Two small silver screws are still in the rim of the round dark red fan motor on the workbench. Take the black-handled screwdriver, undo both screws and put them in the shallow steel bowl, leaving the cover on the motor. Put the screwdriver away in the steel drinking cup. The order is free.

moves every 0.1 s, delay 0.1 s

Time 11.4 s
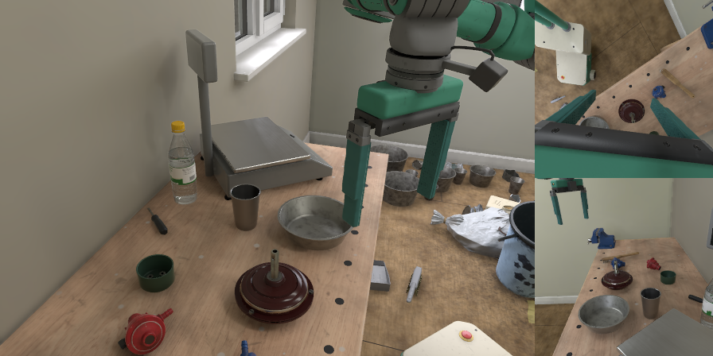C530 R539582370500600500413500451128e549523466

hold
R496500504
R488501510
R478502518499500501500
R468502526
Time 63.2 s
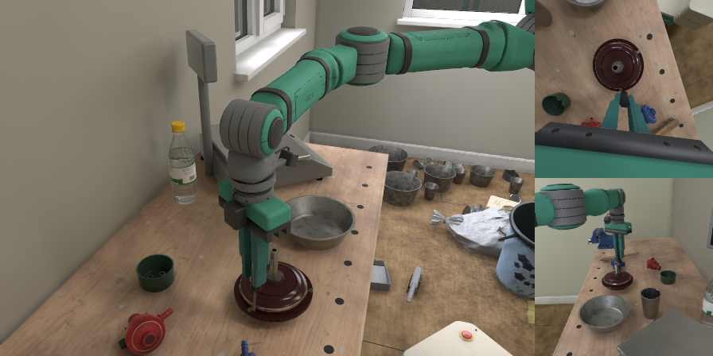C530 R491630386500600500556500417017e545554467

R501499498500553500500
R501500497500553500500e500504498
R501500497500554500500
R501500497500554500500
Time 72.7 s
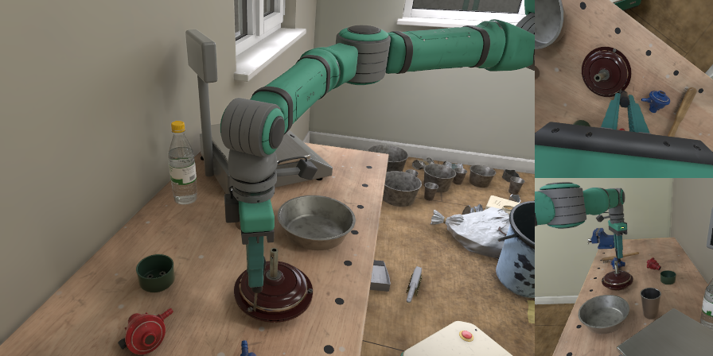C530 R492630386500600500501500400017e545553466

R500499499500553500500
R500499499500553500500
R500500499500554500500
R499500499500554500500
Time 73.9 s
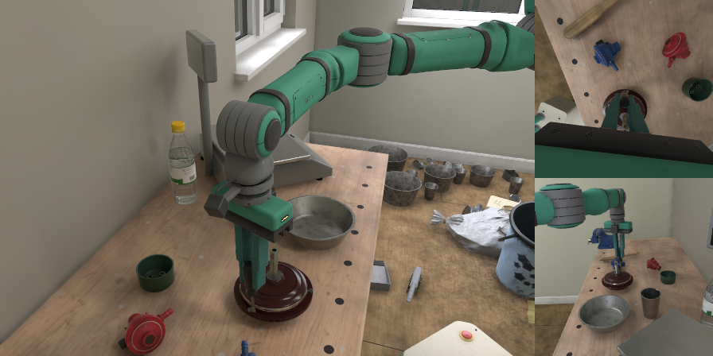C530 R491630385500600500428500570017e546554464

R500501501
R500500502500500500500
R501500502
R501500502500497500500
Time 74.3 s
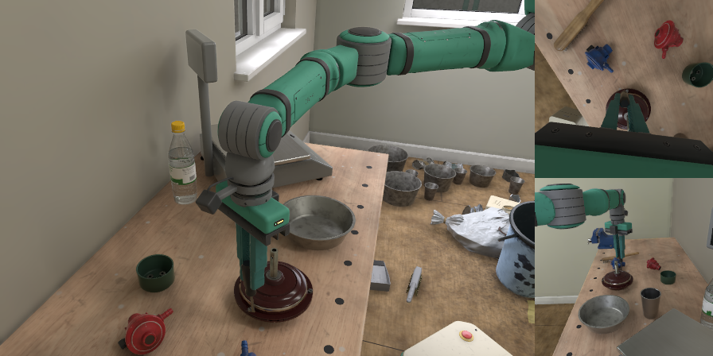C530 R491631385500600500436500577017e546554465

R501501500500478500500
R501501498500457500500
R501501497500447500500
R501500499500446500500
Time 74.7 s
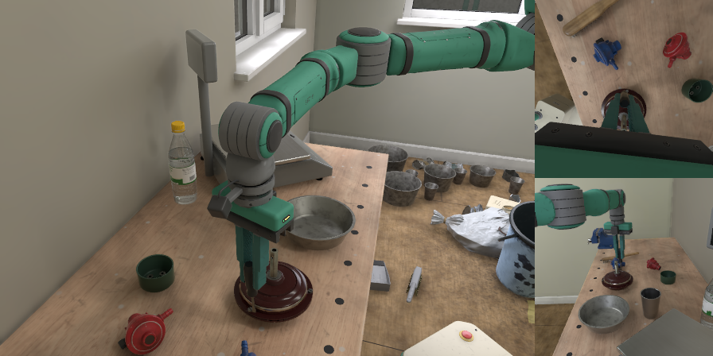C530 R491631385500600500416500553017e546554465

R501500500500446499500
R501499501500446499500
R501499501500445500500
R501499501499445500500
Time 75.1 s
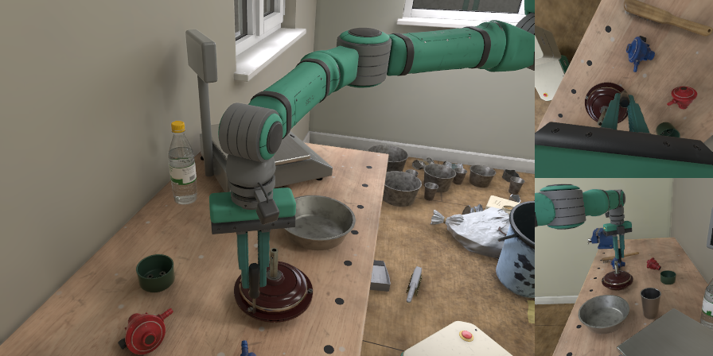C530 R491631385500600500403500477017e546554465

R501500501500445500500
R501500501500446500500
R501499501500446500500
R500499502500445499500
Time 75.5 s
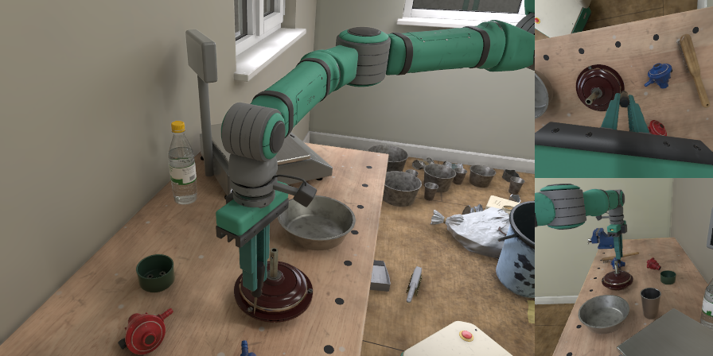C530 R492631385500600500450500414017e545554466

R500500501500445500500
R500500501500445500500
R500499502500445500500
R499499502500449500500
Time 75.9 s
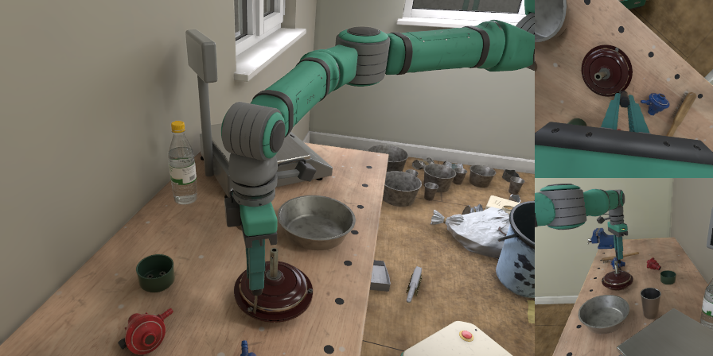C530 R492631386500600500518500402017e545554466

R499500501500468500500
R500500500500488500500
hold
hold
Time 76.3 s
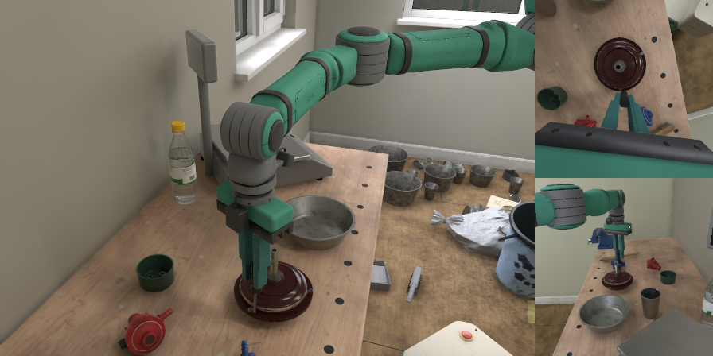C530 R492631386500600500570500428017e545554467

hold
hold
hold
R499499501
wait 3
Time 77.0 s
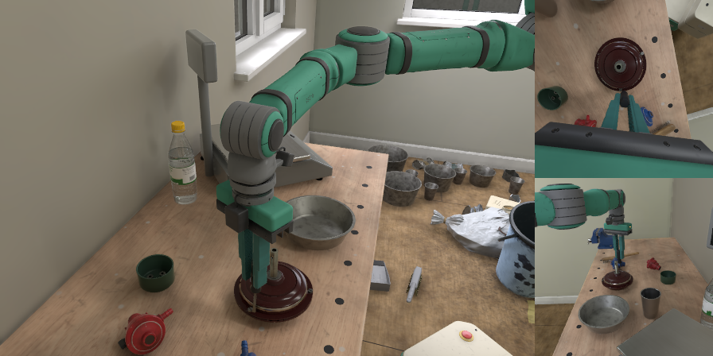C530 R491631386500600500570500428017e545554467

R500497500500503500500
R500495500500509500500
R501496500500526500500e500502501
R501498500500543500500
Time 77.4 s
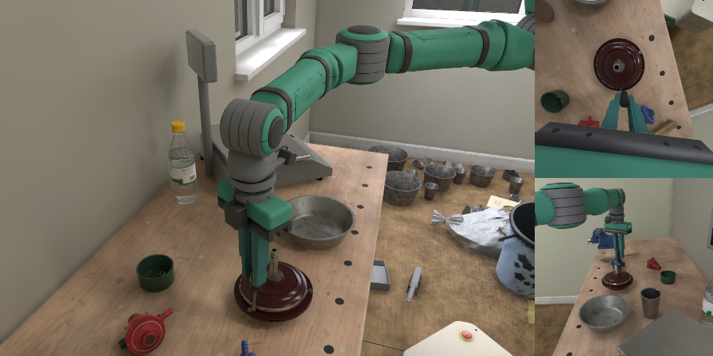C530 R492630386500600500562500421017e545553467

R501499499500552500500
R501499499500553500500
R500500499500553500500
R500500499500554500500
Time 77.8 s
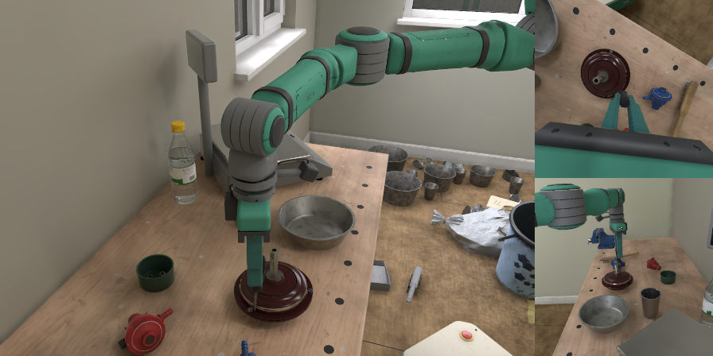C530 R492630386500600500501500400017e545554467

R500500498500554500500
R500499498500554500500
R499499498500554500500
R499499499500553500500
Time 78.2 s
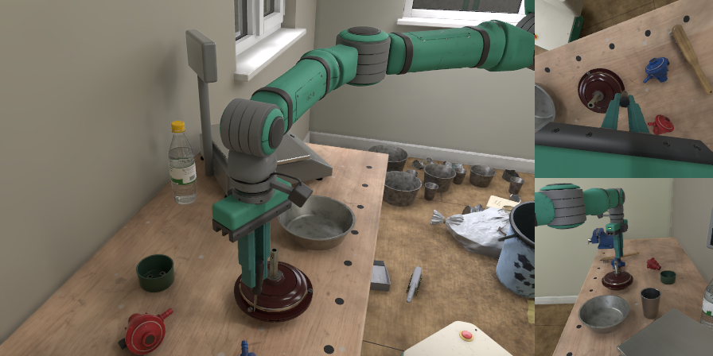C530 R492630385500600500423500436017e546554466

R499500499500553500500
R499500499500554501500
R498500500500554501500
R498499500500554500500
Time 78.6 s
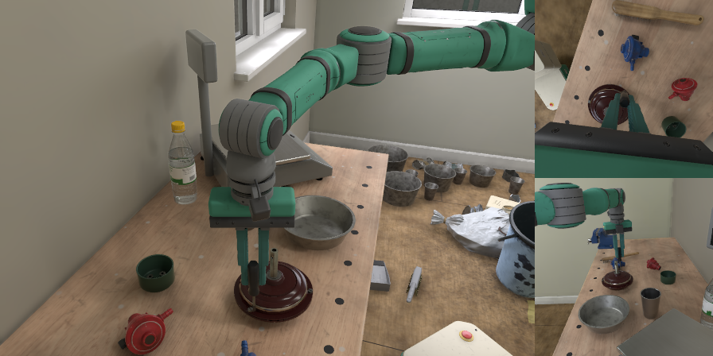C530 R491630385500600500400500500017e546553465

R498500501500554500500
R499501500500550500500
R499502501500532500500
R500502501
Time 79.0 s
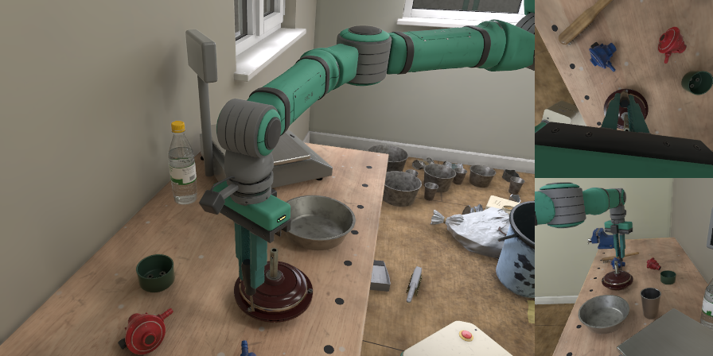C530 R490630385500600500433500574017e546553465

R501501501
R502500501500500500500
hold
R501500501500496500500
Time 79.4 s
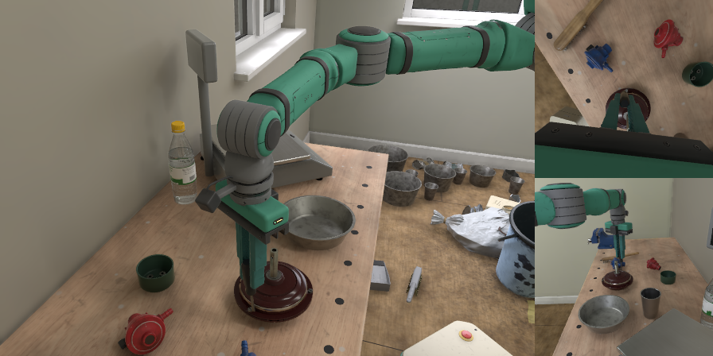C530 R491631386500600500437500577017e545553466

R501501499500477500500
R501501497500457500500
R502501496500447500500
R502500497500446500500
